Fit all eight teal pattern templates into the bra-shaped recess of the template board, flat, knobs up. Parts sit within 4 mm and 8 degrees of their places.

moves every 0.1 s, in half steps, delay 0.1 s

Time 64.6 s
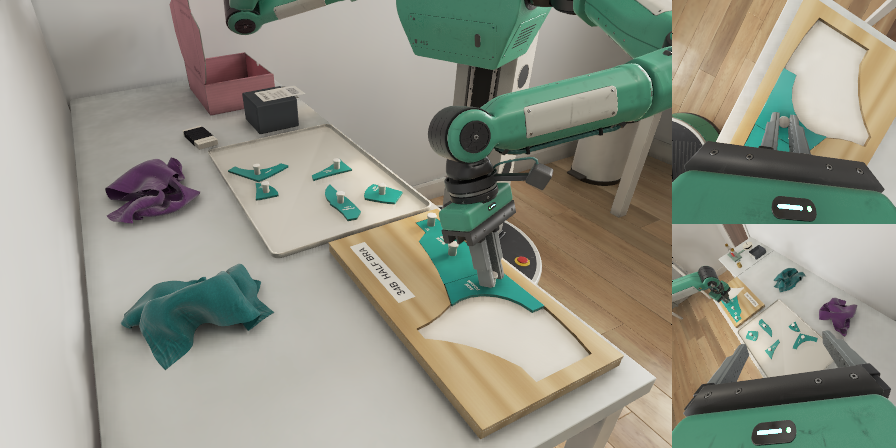C534 R465532519495564423401507512110e433566613 L551618383525593474429499429014e625555425

L502502501
hold
hold
L502502501500500500516
hold
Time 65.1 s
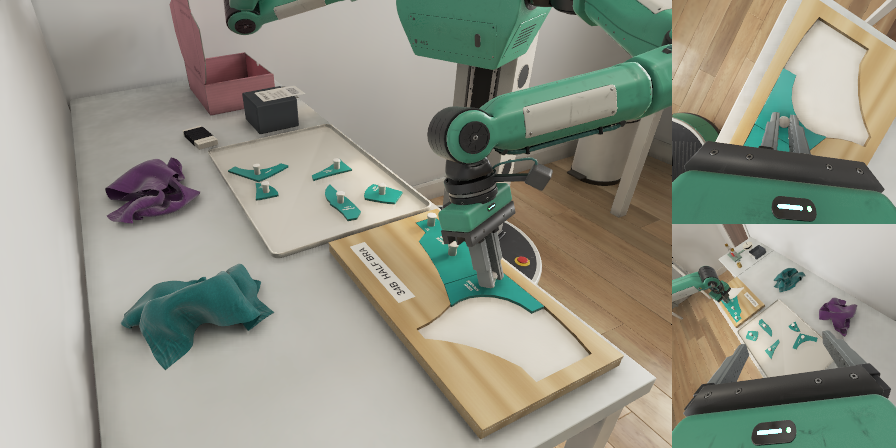C534 R465532519495564423401507512110e433566613 L551618383525593473429499429015e625555425

hold
hold
hold
hold
hold
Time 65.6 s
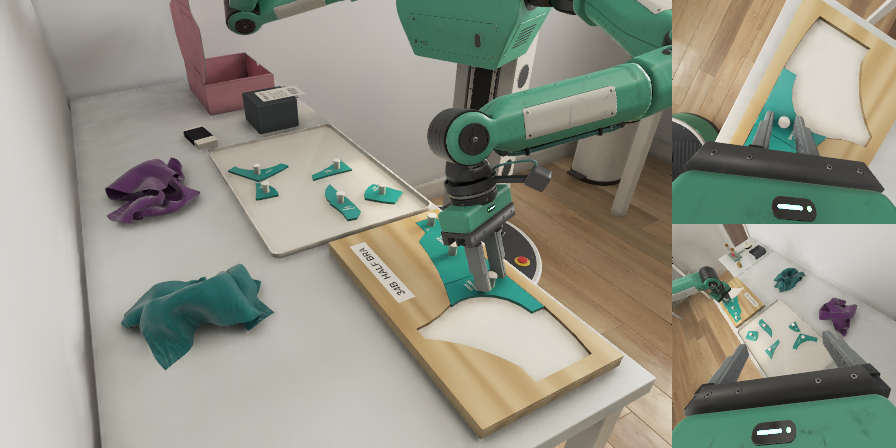C534 R465532519495564423401507512110e433566613 L551619383525593474429499429030e625555425

L500472503
L496448507500504500500
L475440526500514500500
L453448549500524500500
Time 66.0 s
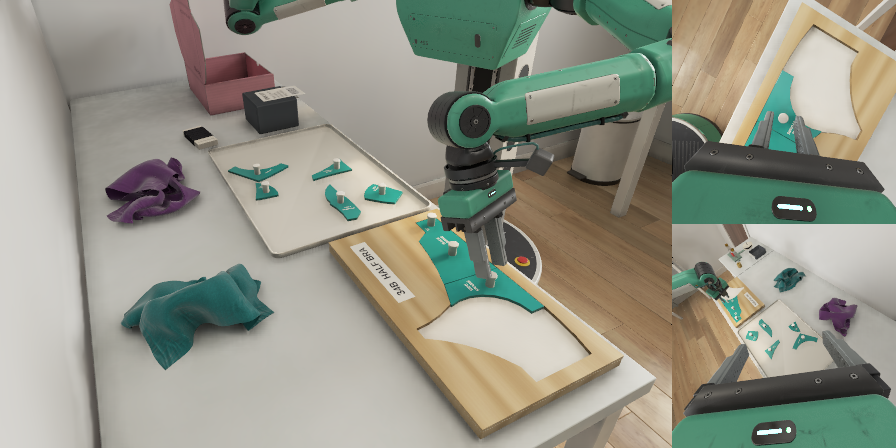C534 R465532519495564423401507512110e433566613 L549610385523593472426499433030e625552425

L438466563498532499500
L433484569498536499500
L430494569500536500500
L430498569500536500500
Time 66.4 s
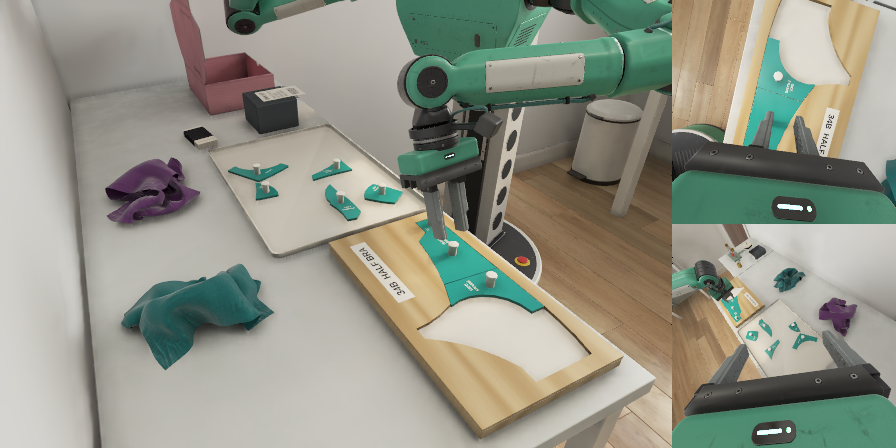C534 R465532519495564423401507512110e433566613 L534606399516593467411499454030e617551425

L431498570500536500500e449494504
L431498570500536500500e448494505
L430496569500536500500
L430500572500536500500
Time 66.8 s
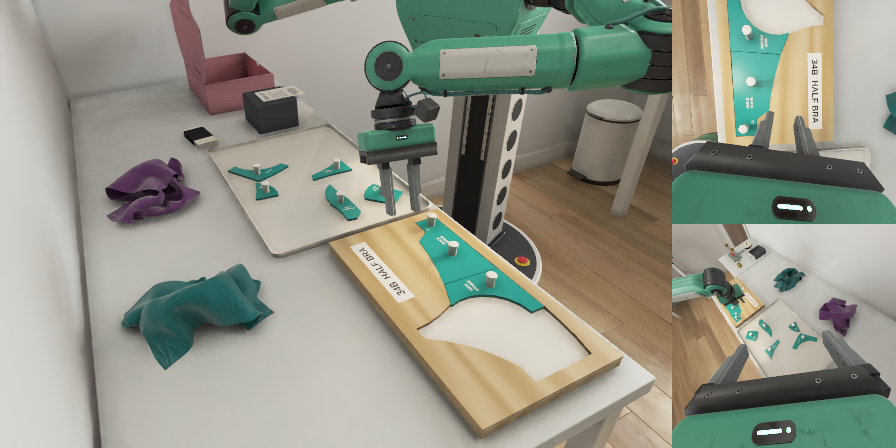C534 R465532519495564423401507512110e433566613 L516606416506593463401500484030e606550426

L430498572500536500500
L431498570500536500500
L431498570502536501500
L431498570500536503500
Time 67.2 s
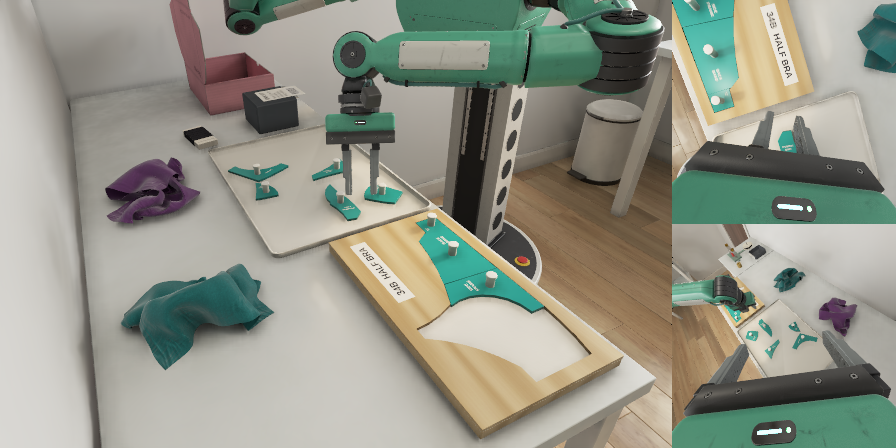C534 R465532519495564423401507512110e433566613 L499606432495593463401500512030e594551429

L430498572499536502500
L432498573500536500500
L432498573500536500500
L431498570499536502500e441496528
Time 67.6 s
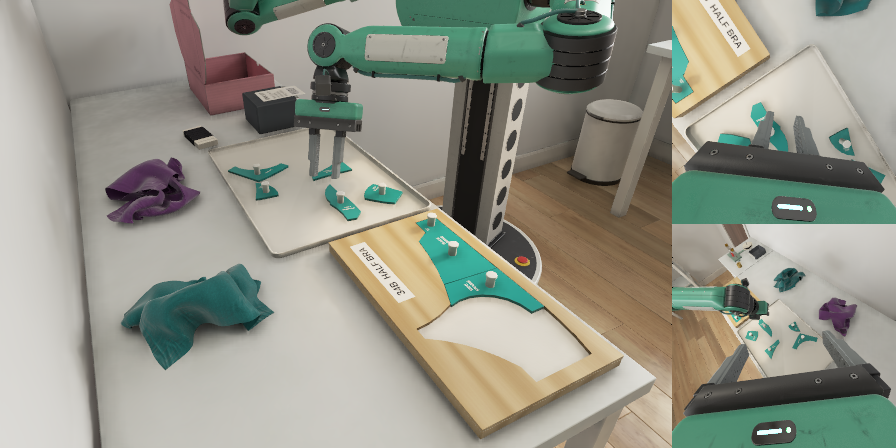C534 R464532519495564423401507512110e433566613 L483606448485592465408500539030e580552434

L431498570499536502500e441496531
L432498573502538501500e443496533
L432500573502536501500e442502537
L433498572499536502500
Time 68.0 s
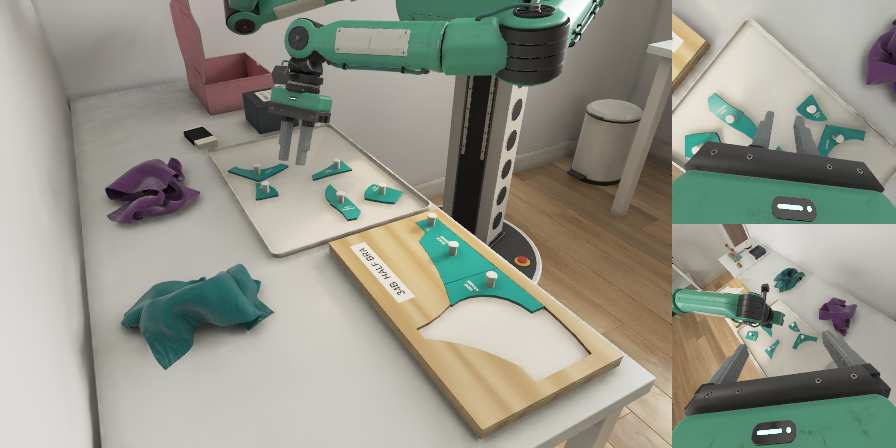C534 R464532519495564423401507512110e433566613 L467606463476592470422500563030e567550442

L433500572499536502500
L436508569500534503500
L446522559500530503500
L460534547502524501500
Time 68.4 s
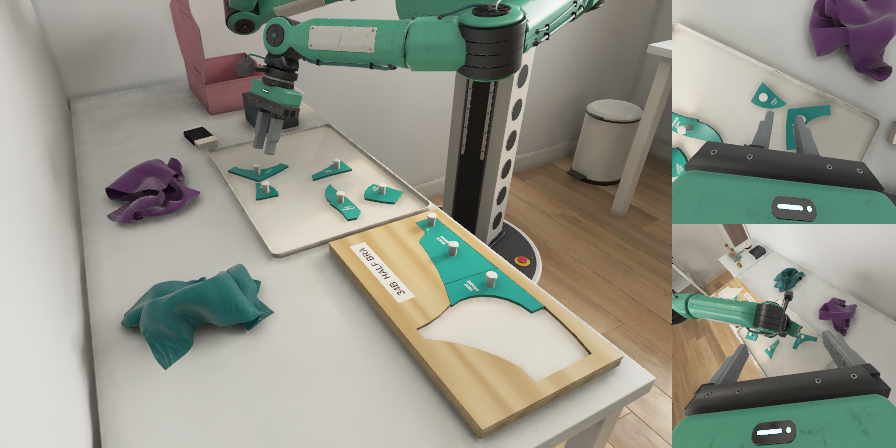C534 R464532519495564423401507512110e433566613 L454610477469592476440500580030e556552451

L479540527500514500500
L494536510
L502522501
hold
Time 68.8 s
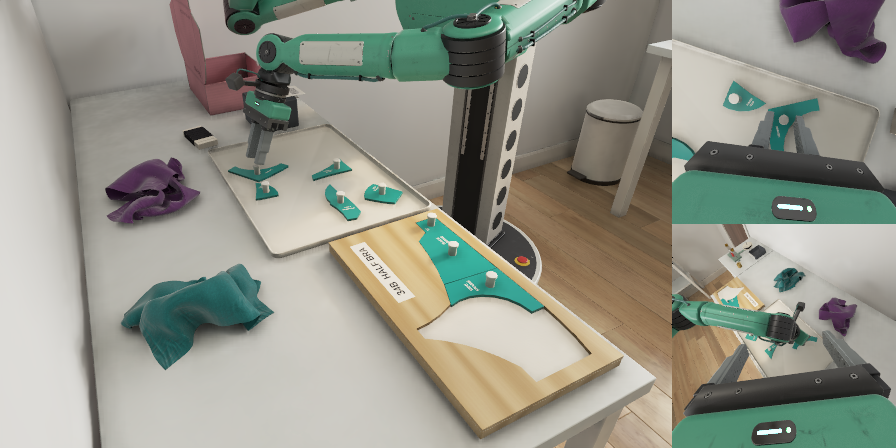C534 R464532519495564423401507512110e433566613 L451616480468592478443501582030e553556454

hold
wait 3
L504496498
hold
hold
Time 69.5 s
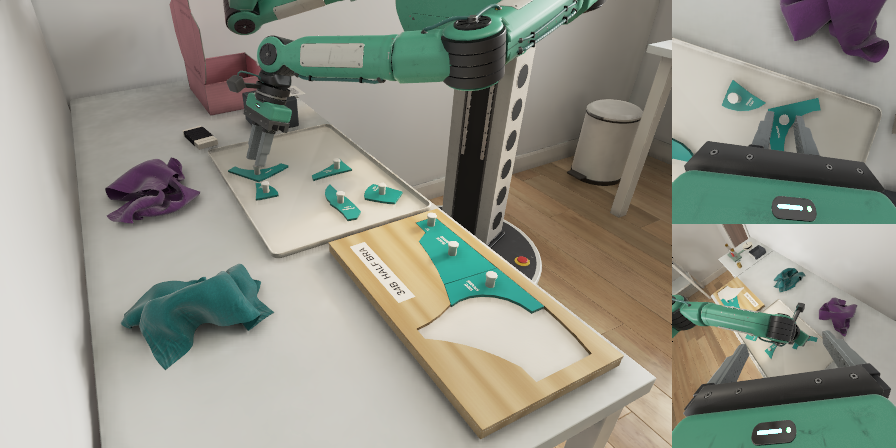C534 R464532519495564423401507512110e433566613 L452616479468592478443501582030e553556454

hold
L500508500502500501500
L500516500503500503497
L503516500
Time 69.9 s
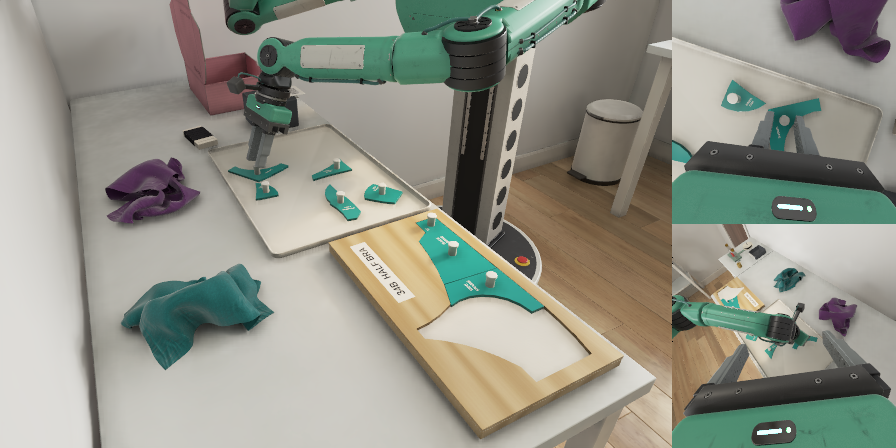C534 R464532519495564423401507512110e433566613 L451618479468592479443499582027e554558454

L503514500499500502497
L503510500
L503504503
hold
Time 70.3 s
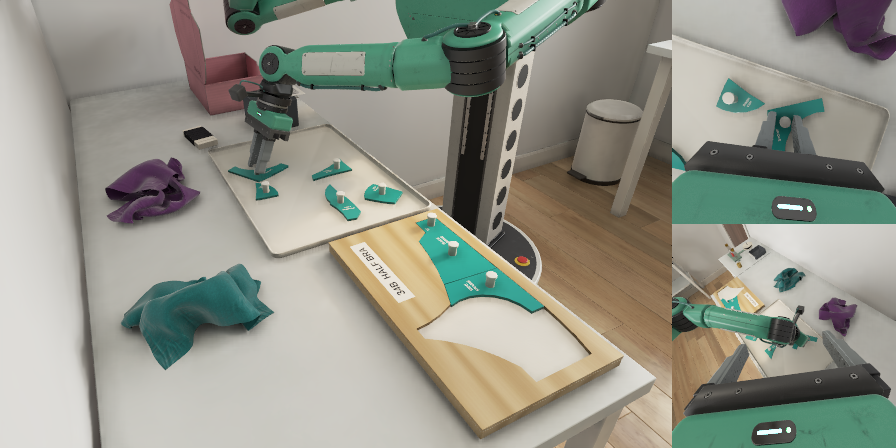C534 R464532519495564423401507512110e433566613 L451621480467592478443499582024e554559454

hold
L503498500502500501497
hold
L503498500500500500497
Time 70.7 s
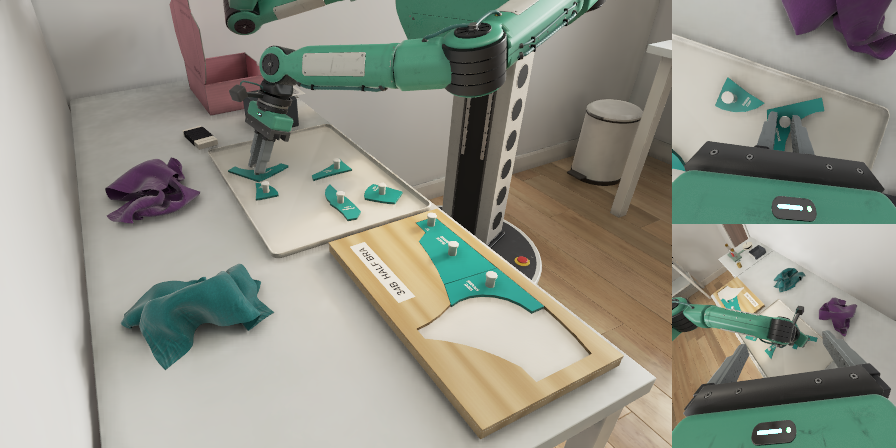C534 R464532519495564423401507512110e433566613 L451621479467592479443499582021e554559454

hold
L503498500500500500497
hold
L503498500500500500497
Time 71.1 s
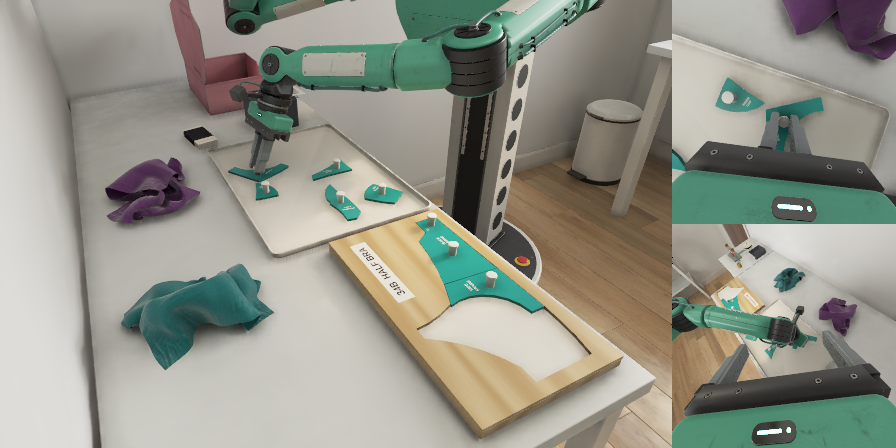C534 R464532519495564423401507512110e433566613 L451621479467592478443499582015e554559454

hold
L503496500500500500497
L503490500
L503478500
L502466501
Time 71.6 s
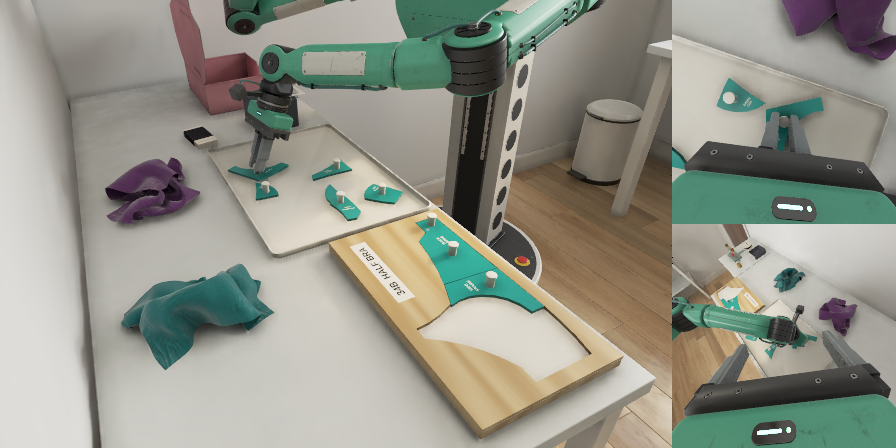C534 R464532519495564423401507512110e433566613 L451619479467592479443499582015e554558454

L502458501498500499500
L503470500
hold
hold
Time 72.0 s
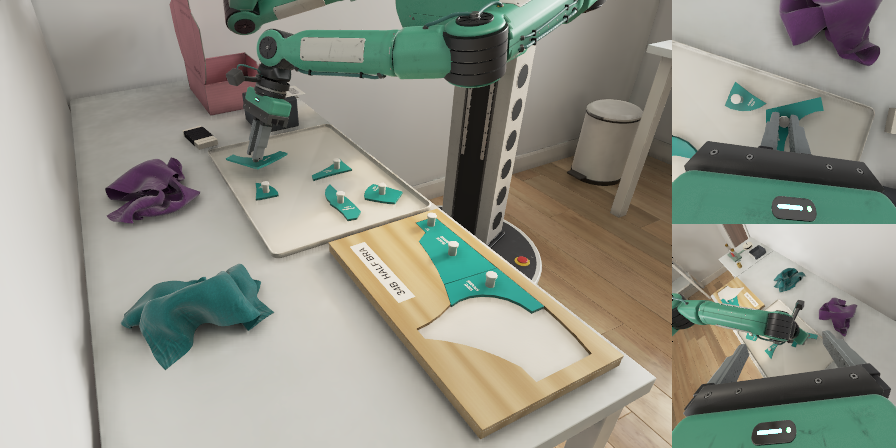C534 R464532519495564423401507512110e433566613 L451613479468592478443500582015e554555453

hold
hold
L513470488500498500500
L526444473500494500500
L547448448502488501500
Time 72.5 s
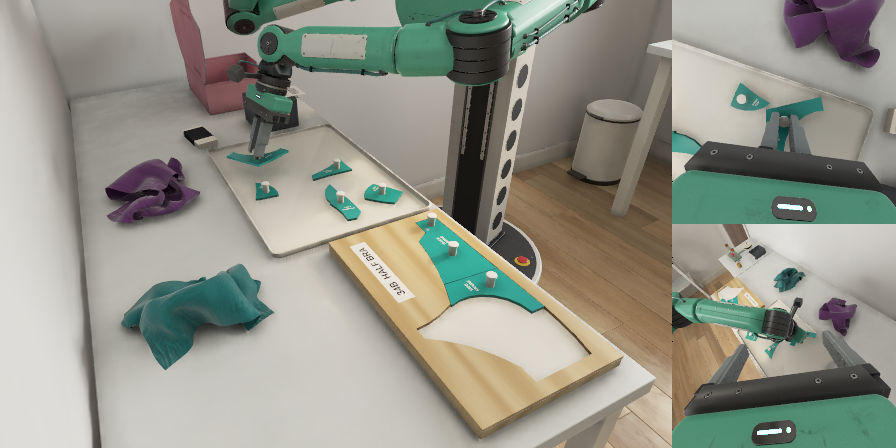C534 R464532519495564423401507512110e433566613 L455606475468592477441500580015e556552450

L563468430502484501500
L572484420502482501500
L575494419502480501500
L575498419503480500500
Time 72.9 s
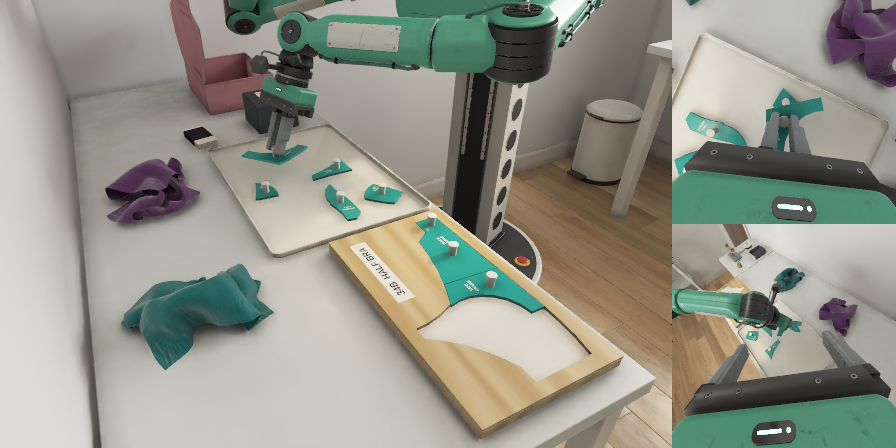C534 R465532519495564423401507512110e433566613 L471603458471592474430498571015e571550439

L572498420501482498500e571494461
L573498418500482500500
L575498419502480501500
L575498419502480501500
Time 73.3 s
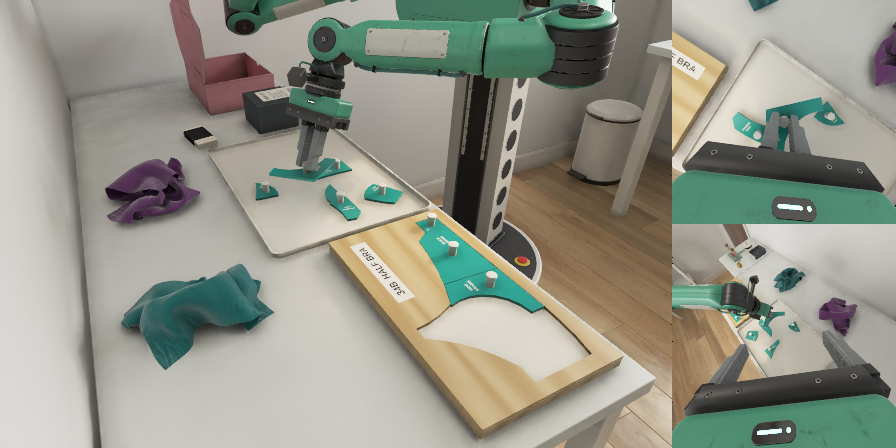C534 R464532519495564423401507512110e433566613 L485603442474592471421497562015e588550431

L575498419502482501500
L572498420502482501500
L572500420500480500500e566494485
L574500421500480500500
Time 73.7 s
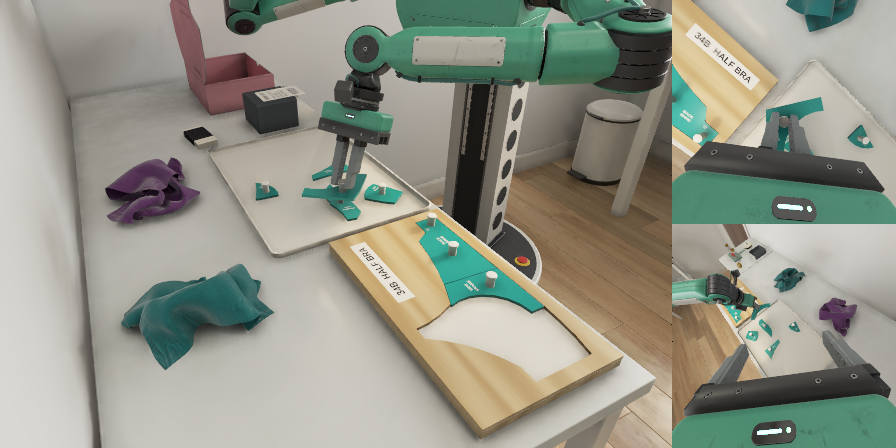C534 R465532519495564423401507512110e433566613 L503603422478592468412495548015e605549426

L574498421502482501500
L575498419502482501500
L573498418502480501500
L572498420500480500500
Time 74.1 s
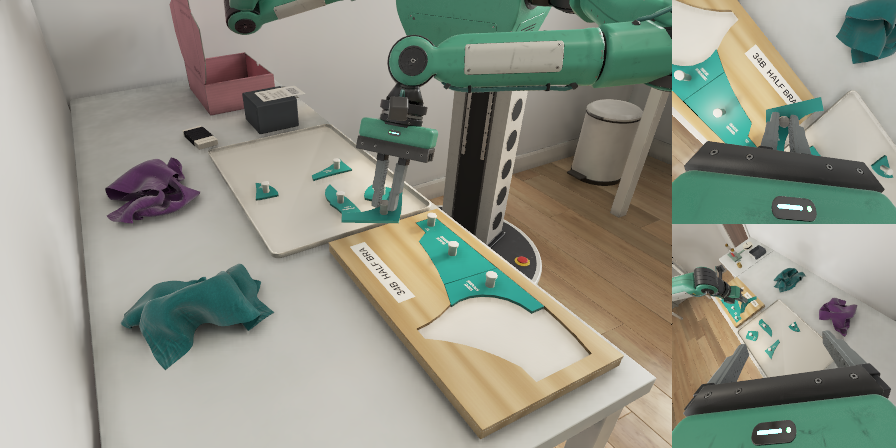C534 R465532519495564423401507512110e433566613 L520603404482592467406494534015e621549425

L574498421500482500500e555494500
L574498421502482501500e554492502
L571498421500480503500
L571498421499480502500
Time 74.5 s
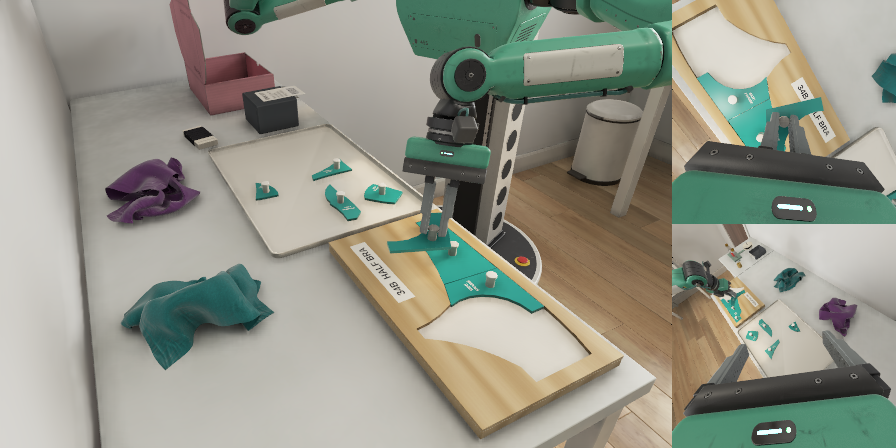C534 R465532519495564423401507512110e433566613 L534603388485592465403492522015e633548425

L574498421500482500500
L574498421502482501500
L572498420500480503500
L571498421499480502500
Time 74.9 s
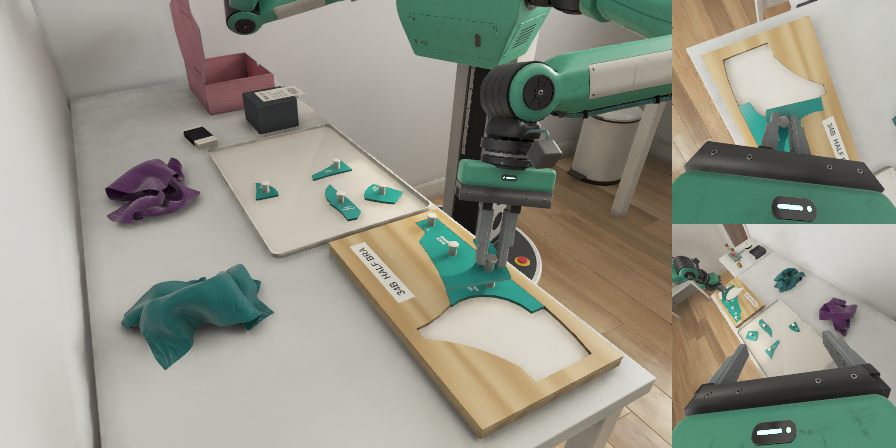C534 R465532519495564423401507512110e433566613 L552603368490593464401491506015e642548426

L570500425499482502500e514496502
L562504434499484502500e511496502
L553510445499486502500e503502500
L533520465500492500500
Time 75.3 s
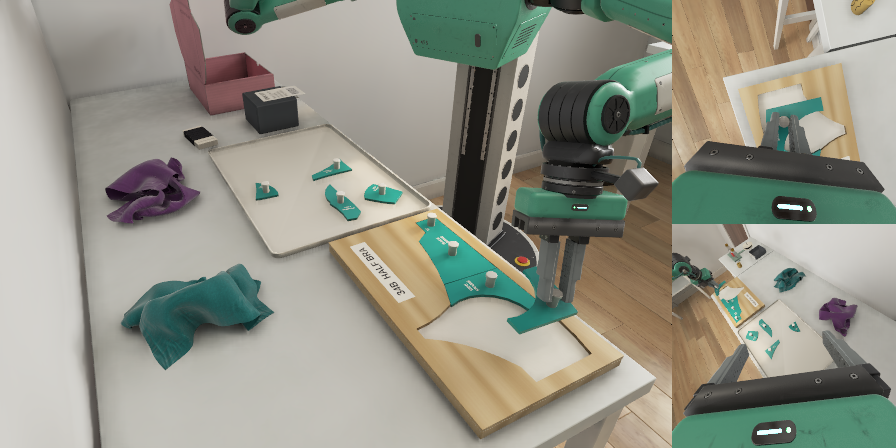C534 R465532519495564423401506512110e433566613 L564605355493592463401490495015e646548427

L517524483500496500500
L507516495
hold
hold
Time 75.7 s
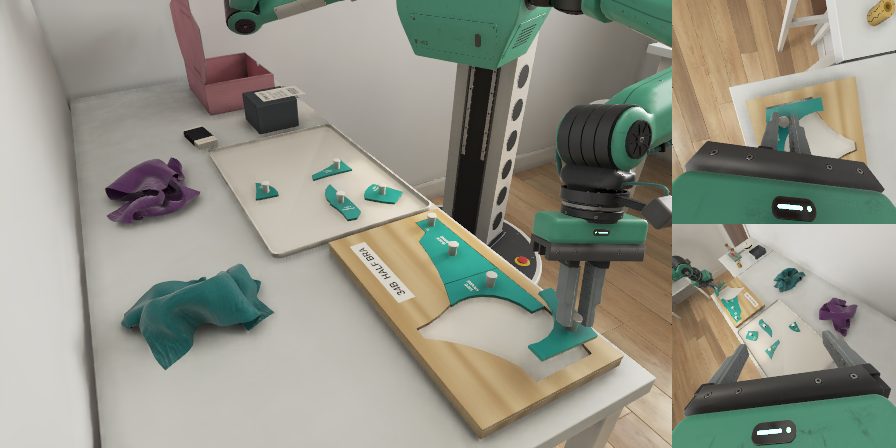C534 R465532519495564423401507512110e433566613 L567609352493593463401490493015e646549427

hold
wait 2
L497498503
hold
L499496504
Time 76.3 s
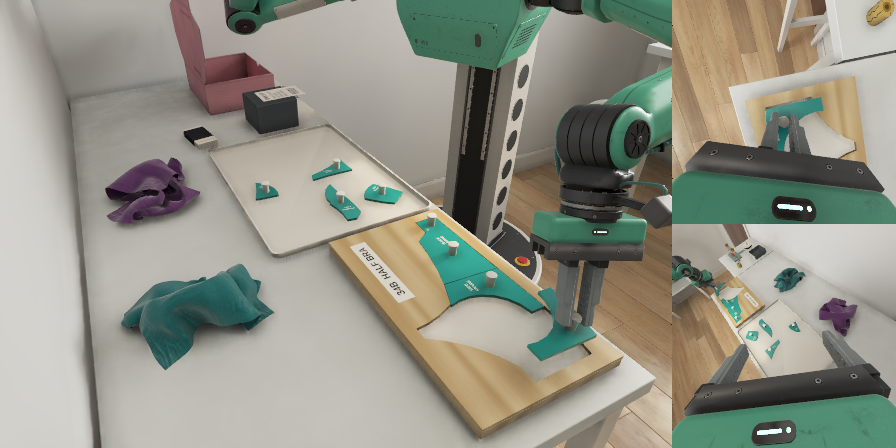C534 R465532519495564423401507512110e433566613 L566609352493592463401490493015e645549427

hold
hold
L502508501
L502518501
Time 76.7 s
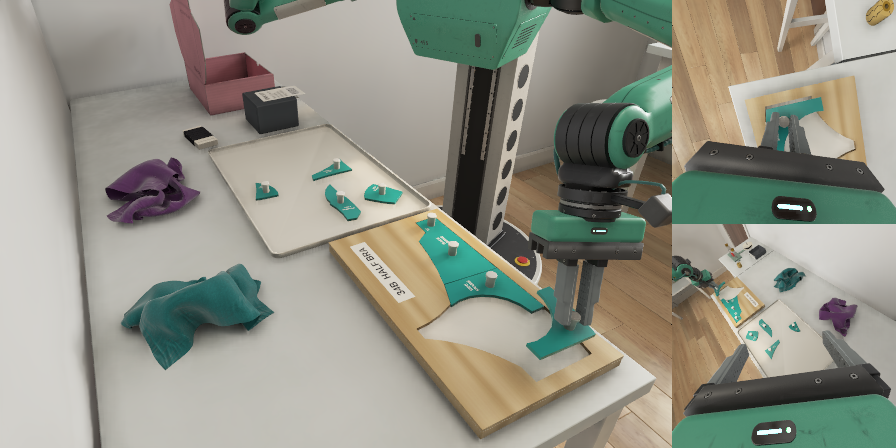C534 R465532519495564423401507512110e433566613 L566610353493592463401490493015e645550427

L500518503
L500512503
L500508503
hold
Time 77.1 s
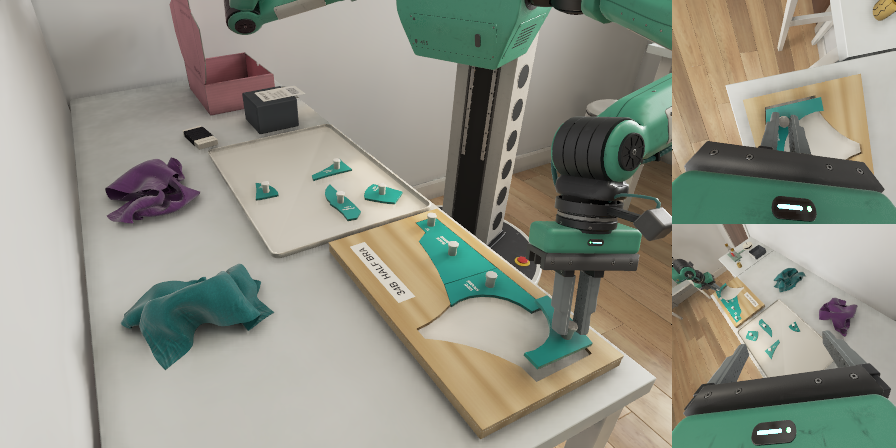C534 R465532519495564423401507512110e433566613 L566613353493593463401490493015e645551427

hold
hold
L500504500502500501493
L500512500502498501493
L499512502500498500493
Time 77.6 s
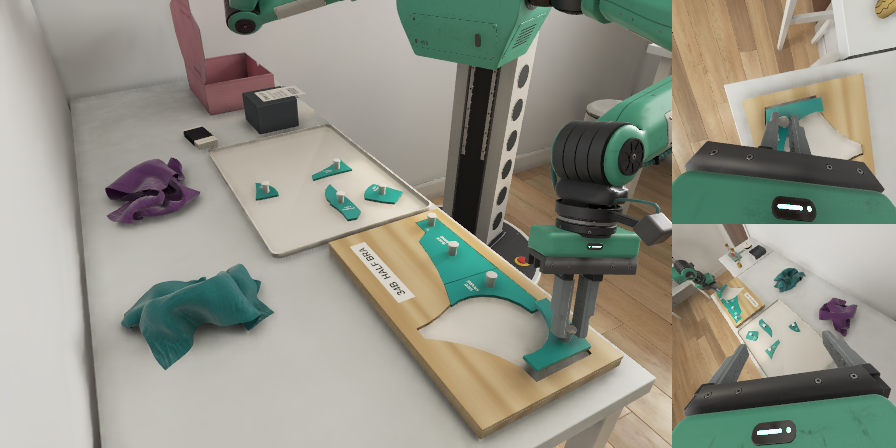C534 R465532519495564423401507512110e433566613 L566615352493593463401490492015e644552427

L502510501
L506506500
L508500499
L504500501497500495500
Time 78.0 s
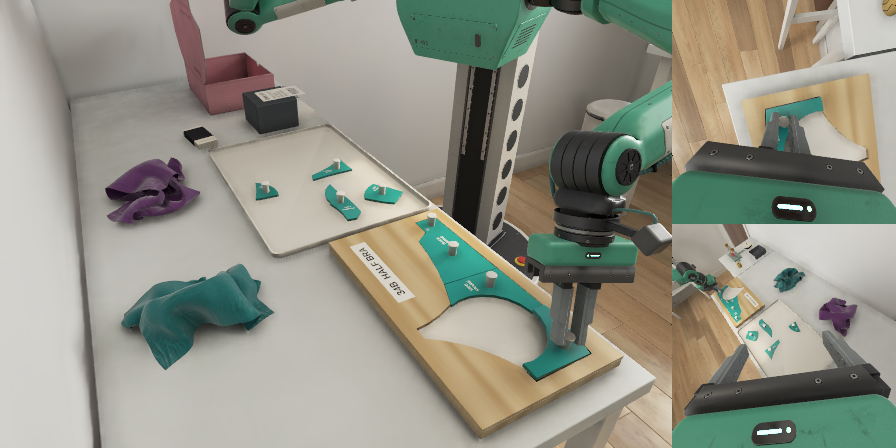C534 R465532519495564423401507512110e433566613 L567617352494593463401490493014e645552427

L500502503496500489500
L500502503495500488500
L499502502496500489500
L499502502498500493500
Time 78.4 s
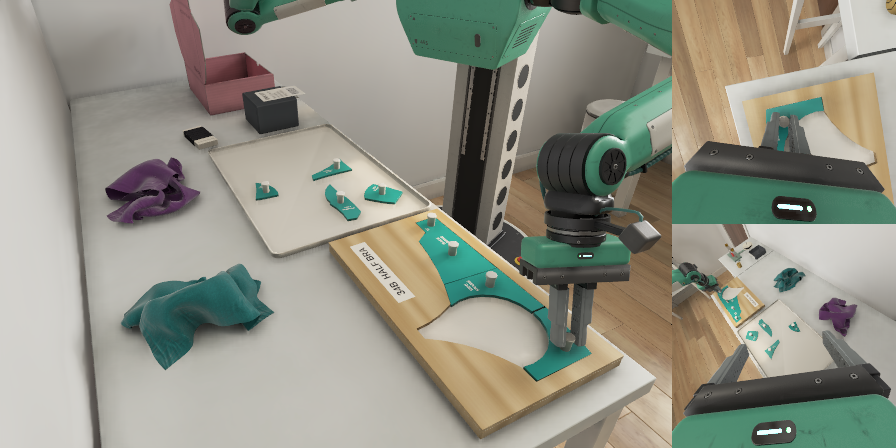C534 R465532519495564423401507512110e433566613 L566617352501592460400498493015e641552427

L500504503
hold
hold
L502504501500500500516
hold
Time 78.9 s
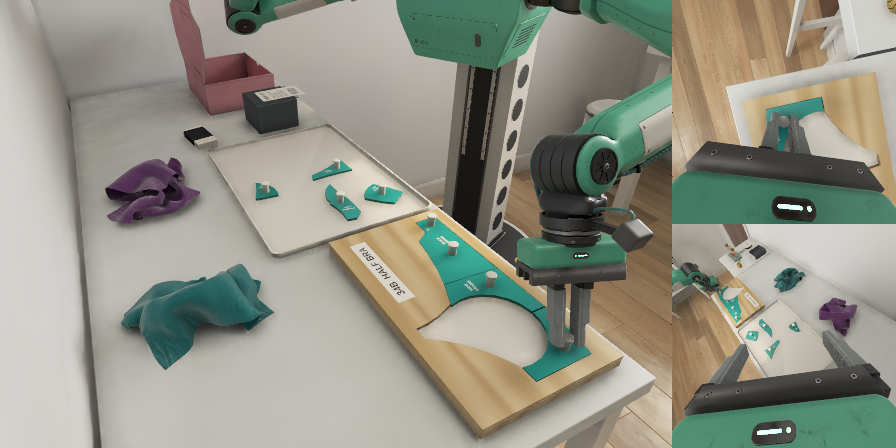C534 R465532519495564423401507512110e433566613 L566617352502591460400499493014e641552426

hold
hold
hold
hold
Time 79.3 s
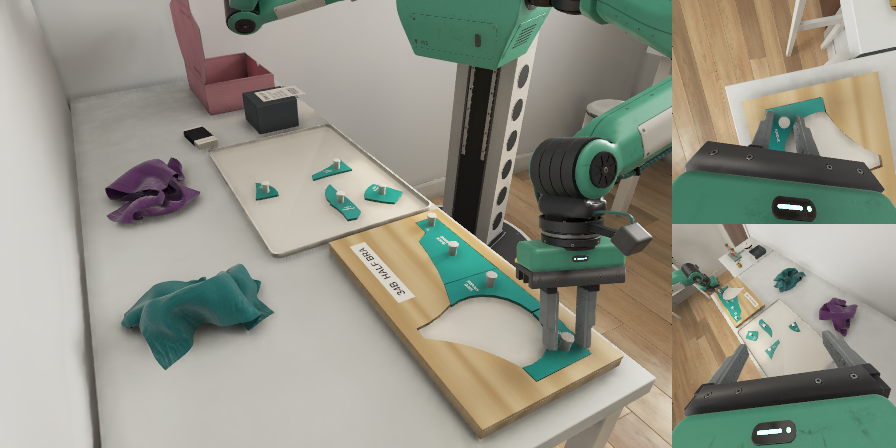C534 R465532519495564423401507512110e433566613 L566618352502591460400499493030e641552427

hold
L500472503
L496448507
L481442531
L462450557500498500500
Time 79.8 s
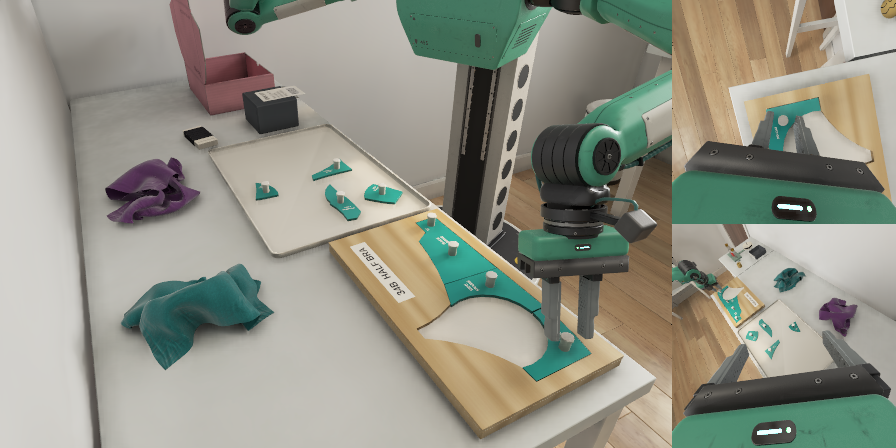C534 R465532519495564423401506512110e433566613 L565610355502592460400499493030e642550426

L447466573
L442486582501498498500e473492495
L442496585503496500500
L442496585
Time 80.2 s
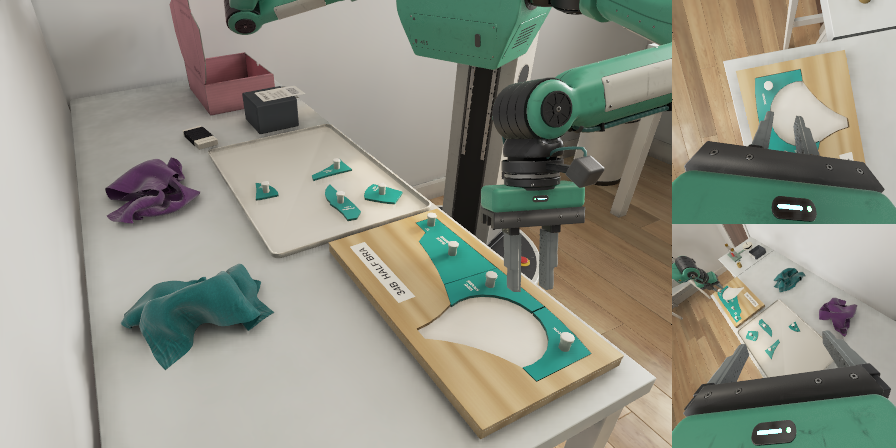C534 R465532519495564423401507512110e433566613 L552606372503592460400499490030e637548425

L442500585501496498500
L442500585
L440498585500498500500
L442498585502496501500e446504498
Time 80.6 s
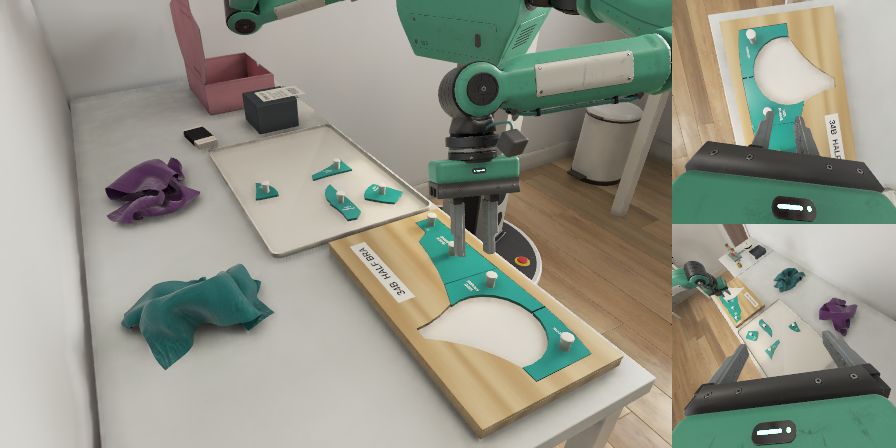C534 R465532519495564423401507512110e433566613 L540606388504592461401500488030e628549425

L442498585e442502500
L441498584501498498500e435504502
L444498584501498498500e431504504
L442498585500496500500
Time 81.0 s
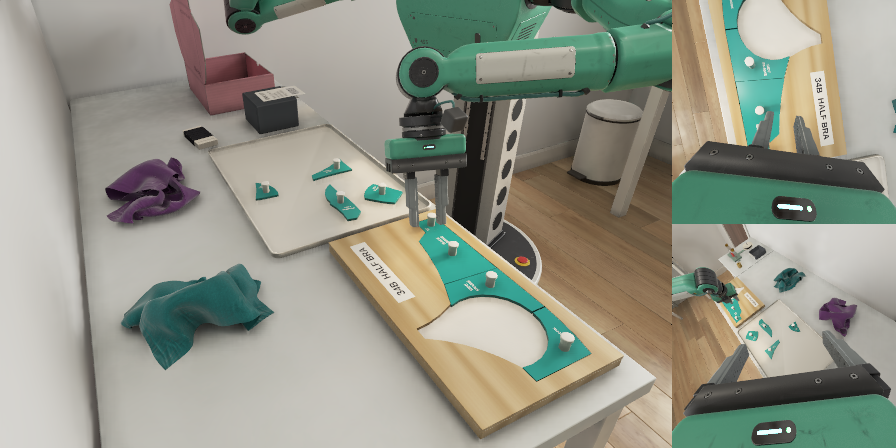C534 R465532519495564423401507512110e433566613 L525606409505592462401500486030e614550425

L442496582502496501500
L441498584
L444498584500498500500
L444500584500496500500
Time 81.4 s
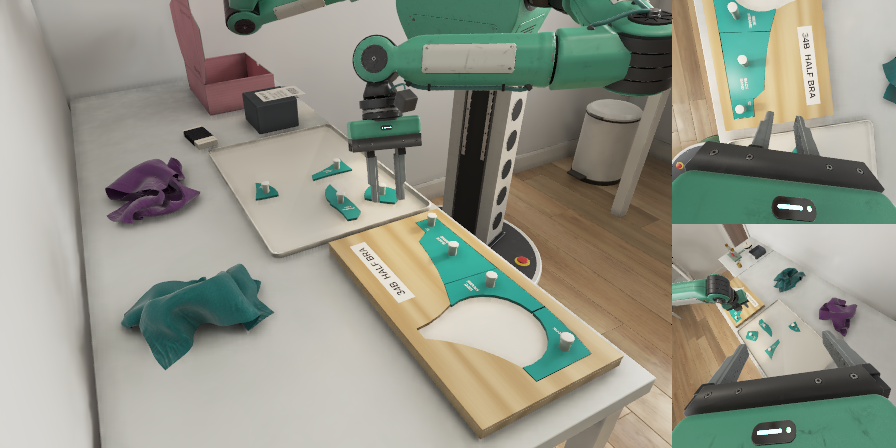C534 R465532519495564423401507512110e433566613 L513606425506592462401500484030e599552428

L444502584
L445508579503498500500
L454518566
L467530551500498500500
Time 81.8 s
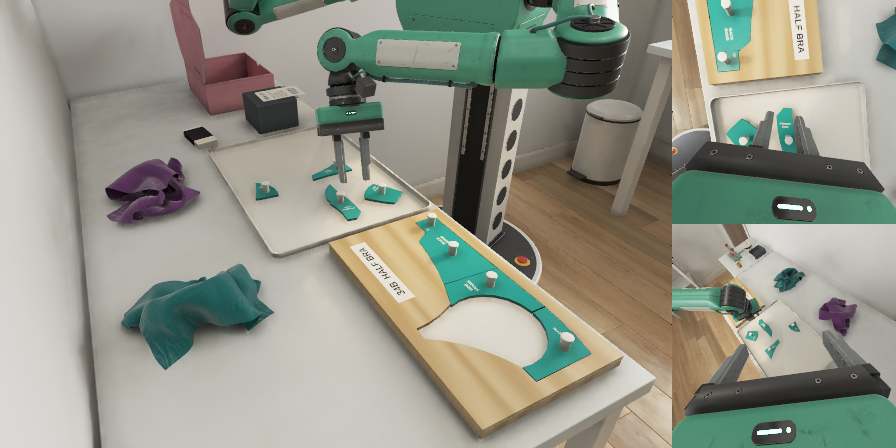C534 R464532519495564423401507512110e433566613 L500607443507593463402500482030e583555434

L482538530
L495536512
L502520501
hold
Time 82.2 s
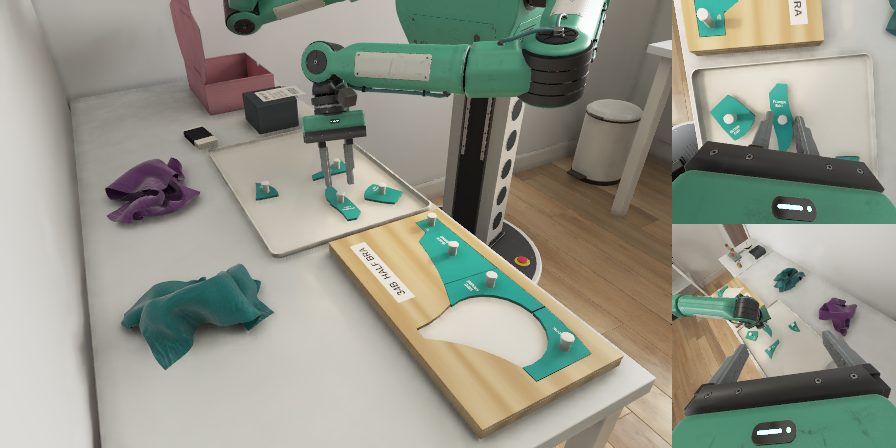C534 R464532519495564423401507512110e433566613 L496615448508593463402501481030e579559436

hold
hold
hold
L504500498
L505500497
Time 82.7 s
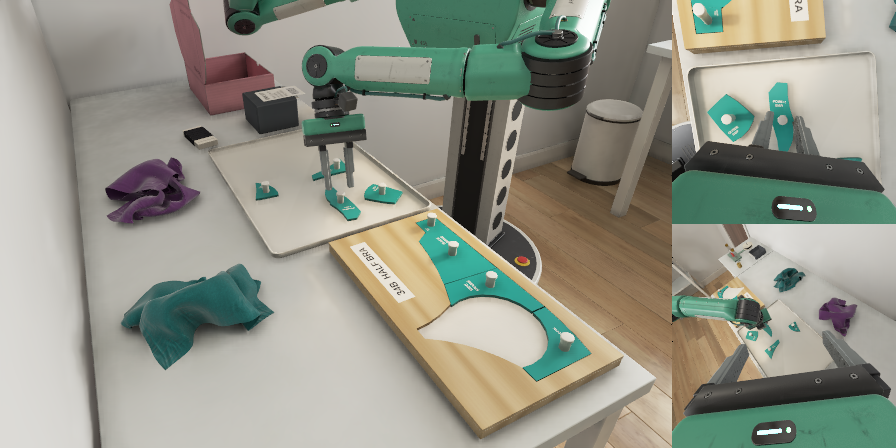C534 R464532519495564423401507512110e433566613 L496616448507593463402500481030e579559436

hold
hold
hold
L503512500500500503500
L503524500500500503497
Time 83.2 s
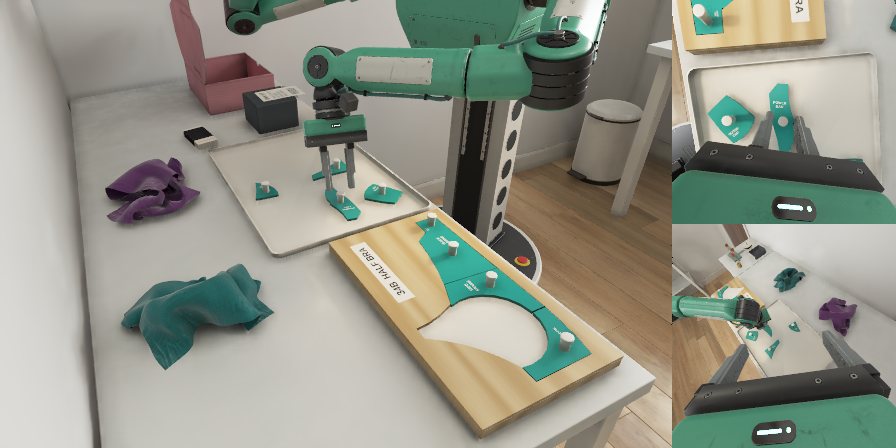C534 R464532519495564423401507512110e433566613 L497617448507593463402500481030e580560436

L504524501499500502500
L503516500499500502497
L503510500500500500500
L503504500
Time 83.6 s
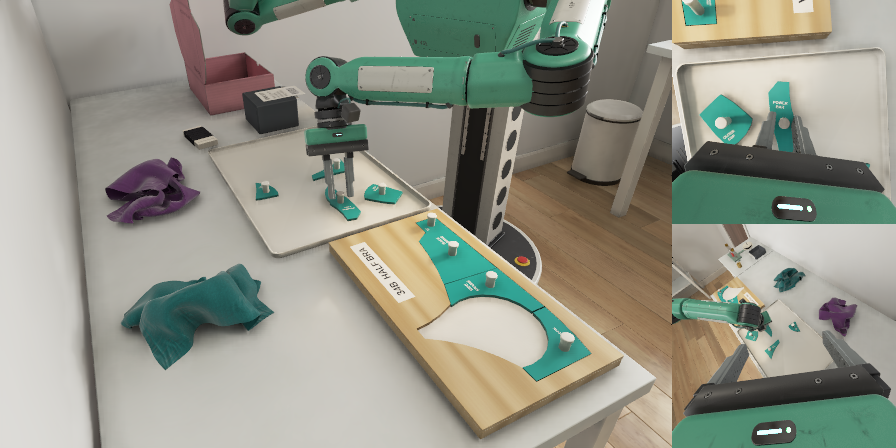C534 R464532519495564423401507512110e433566613 L497621447506593463402499481024e580562436

hold
L502498501500500500497
hold
L503498500500500500497
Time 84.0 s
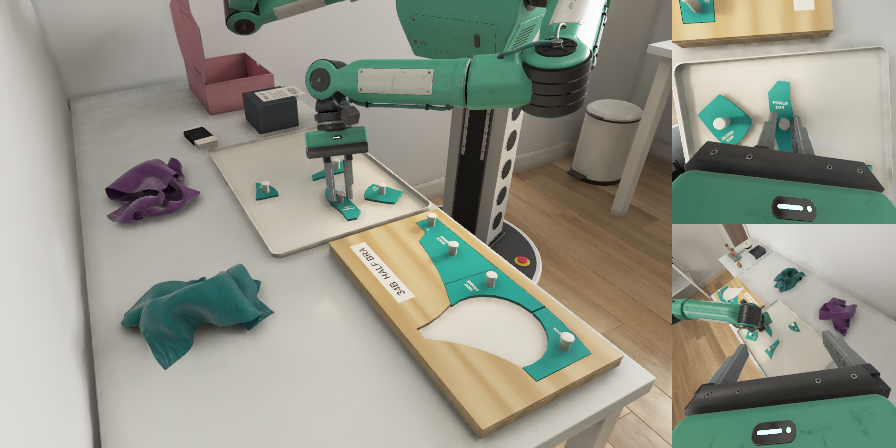C534 R465532519495564423401507512110e433566613 L497621448507593463402499481021e580562436

hold
L503498500499500502497
hold
L502498501500500500497
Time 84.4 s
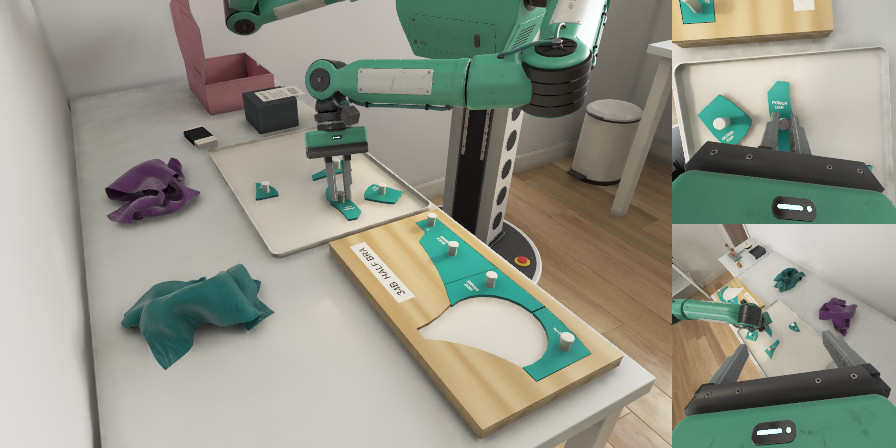C534 R464532519495564423401507512110e433566613 L497621447506592462402499481016e580562436

hold
L503498500500500500497
L503490500e498490499
L503480500
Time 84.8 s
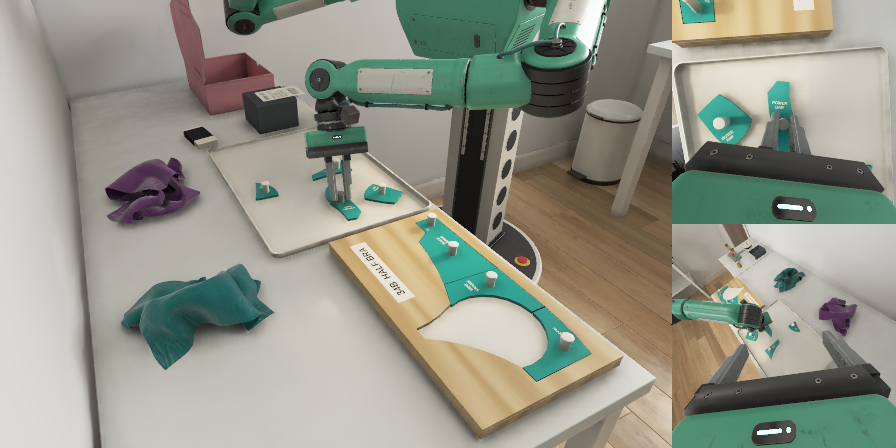C534 R464532519495564423401507512110e433566613 L497621447507592462402499481015e580561436

L502466501
L503458500503500500500
L503470500
hold
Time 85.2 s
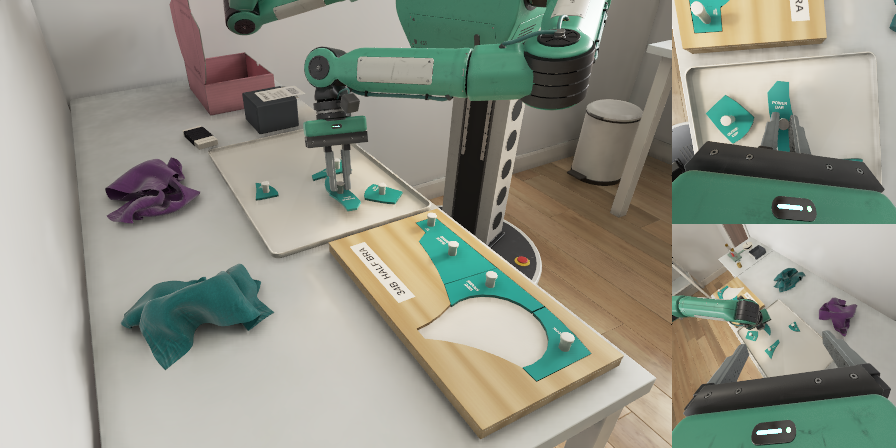C534 R465532519495564423401507512110e433566613 L497614448507593463402500481015e580557435

hold
hold
hold
L509472484500506500500
L514448465500516500500
